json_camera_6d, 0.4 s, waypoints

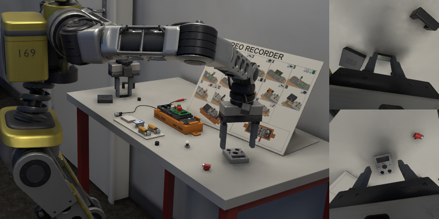R 206 97 1462, -4 94 33, -98 3 -21, 76. L -157 -62 1980, -4 94 33, 92 -9 39, 37. Base. Camera 615, 4 -94 -33
{"right": {"position": [0.206, 0.097, 1.462], "rotation": [0.207, 0.332, -0.920, -0.977, 0.029, -0.210], "gripper": 0.076}, "left": {"position": [-0.157, -0.062, 1.980], "rotation": [-0.394, -0.320, 0.861, 0.918, -0.092, 0.386], "gripper": 0.037}, "base": [0.000, 0.000, 0.000]}

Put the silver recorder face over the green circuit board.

{"right": {"position": [0.206, 0.097, 1.462], "rotation": [0.207, 0.332, -0.920, -0.977, 0.029, -0.209], "gripper": 0.076}, "left": {"position": [-0.156, -0.071, 1.977], "rotation": [-0.381, -0.323, 0.867, 0.924, -0.089, 0.373], "gripper": 0.028}, "base": [0.000, 0.000, 0.001]}
